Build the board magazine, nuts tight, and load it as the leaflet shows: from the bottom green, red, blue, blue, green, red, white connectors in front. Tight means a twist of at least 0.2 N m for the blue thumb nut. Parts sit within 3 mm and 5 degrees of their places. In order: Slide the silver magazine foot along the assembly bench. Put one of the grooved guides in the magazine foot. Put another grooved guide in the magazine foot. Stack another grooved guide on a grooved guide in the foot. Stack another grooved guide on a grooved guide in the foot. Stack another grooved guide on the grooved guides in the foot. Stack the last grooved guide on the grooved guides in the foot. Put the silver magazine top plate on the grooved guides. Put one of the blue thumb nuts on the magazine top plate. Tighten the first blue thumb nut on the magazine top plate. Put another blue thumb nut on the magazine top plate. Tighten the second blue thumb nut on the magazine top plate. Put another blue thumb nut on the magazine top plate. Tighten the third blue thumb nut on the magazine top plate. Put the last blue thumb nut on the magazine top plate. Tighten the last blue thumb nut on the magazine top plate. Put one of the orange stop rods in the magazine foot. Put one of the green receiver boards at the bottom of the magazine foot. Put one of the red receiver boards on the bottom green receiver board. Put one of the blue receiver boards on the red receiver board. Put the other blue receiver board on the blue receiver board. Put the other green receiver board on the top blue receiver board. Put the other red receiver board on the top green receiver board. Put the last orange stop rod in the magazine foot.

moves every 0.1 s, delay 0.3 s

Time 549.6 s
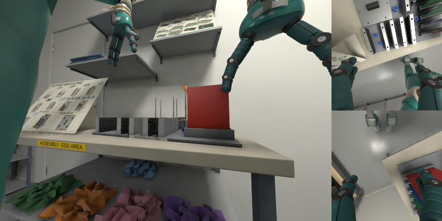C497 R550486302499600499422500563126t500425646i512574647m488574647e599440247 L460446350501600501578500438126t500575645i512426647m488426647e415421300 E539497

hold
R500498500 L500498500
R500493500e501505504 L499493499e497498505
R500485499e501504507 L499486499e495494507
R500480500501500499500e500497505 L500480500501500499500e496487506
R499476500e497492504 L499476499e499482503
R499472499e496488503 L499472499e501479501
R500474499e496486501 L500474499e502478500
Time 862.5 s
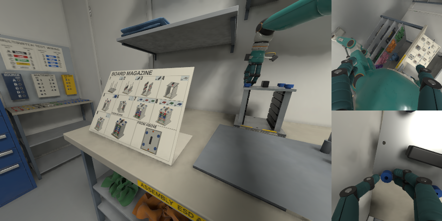C516 R609508403498598517474516405030t500476645i512523647m488524647e605455318 L442538157520558579474425561126t500575645i512426647m488426647e503507091 E454516

R500500500500509502500t500499500i500495500m500495500
R500500499499514502500i500499500m500495500
R500500500499524504500m500495500
R500500500499538507500m500494500
R500501500499548509500t500502499i500498499m500498499
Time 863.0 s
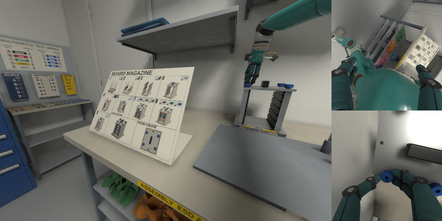C516 R609508403498598517463515408021t500479646i512517647m488516647e605455318 L442538157520558579474425561126t500575645i512426647m488426647e503507091 E454516

R501501500499550509500t500505499i500495499m500496498
R501500500499551509500t500508498i500493498m500494497
R500500500499551509500t500509498i500493498m500493497
R500500500499551510500t500506498i500495498
R500500500499550510500t500504499i500496499m500494498
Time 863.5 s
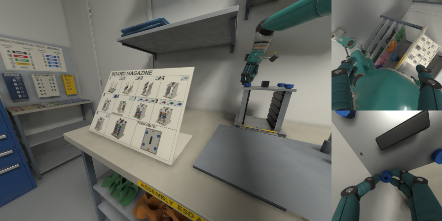C516 R609508402498599517407505463019t500479645i512516646m488514647e605456318 L442538157520558579474425561126t500575645i512426647m488426647e503507091 E454516

R500500500498551510500
R500500500498551510500
R500500500499551509500t500503499m500493497
R500500500499551509500
R500500500499551510500
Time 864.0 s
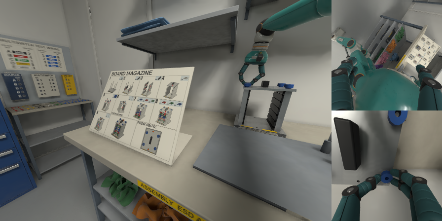C516 R609508403498599517418489555017t500480645i512515647m488515647e605456318 L442538157520558579474425561126t500575645i512426647m488426647e503507091 E454516

R500500500499551510500
R500500500499551509500
R500500500499551509500
R500500500499550509500i500494497
R500500500499550510500t500504499m500492497
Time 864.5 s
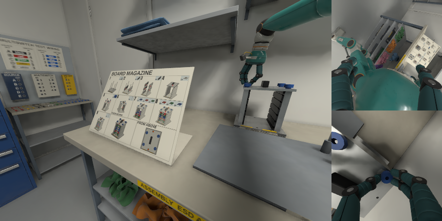C516 R609508402497599517502483599017t500481644i512515647m488515647e605456318 L442538157520558579474425561126t500575645i512426647m488426647e503507091 E454516

R500501500499551510500t500505499i500493497
R499500500499551509500
R499500500499551509500
R499500500499551510500
R499501500499551510500
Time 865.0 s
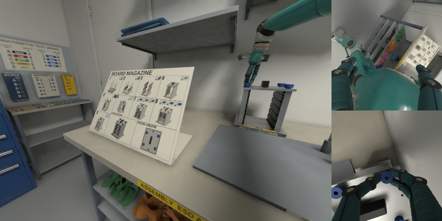C516 R609508403497598518584493553017t500480645i512515646m488514646e605455318 L442538157520558579474425561126t500575645i512426647m488426647e503507091 E454516

R499501500499551510500
R499501500499551510500
R498501500499551510500t500507498i500496499m500495499
R498500501499550509500
R498501501499550509500
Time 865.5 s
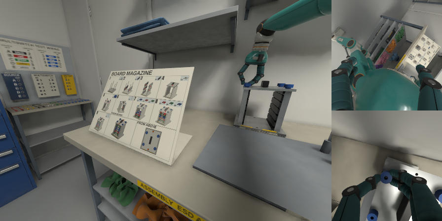C516 R610508402498598518587511451017t500479646i512513646m488513645e605455317 L442538157520558579474425561126t500575645i512426647m488426647e503507091 E454516

R499501501499540508500
R499501501500519504500
Rt500509497
hold
hold
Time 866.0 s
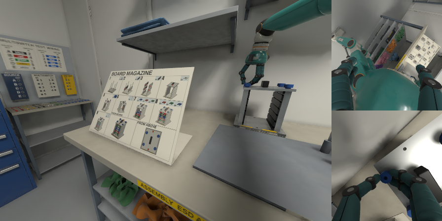C516 R609508402499599517530517406017t500479646i512513645m488513646e605455318 L442538158520558579474425561126t500575645i512426647m488426647e503507091 E454516

R499500502500497500500t500504499i500498500m500498500
R499499502500494499500t500499500i500499500m500499500
R499499502501488498500t500498500i500501500m500501500
R500499502501481497500t500497500i500502500m500503500
R500499501501468495500t500496500i500503500m500504500
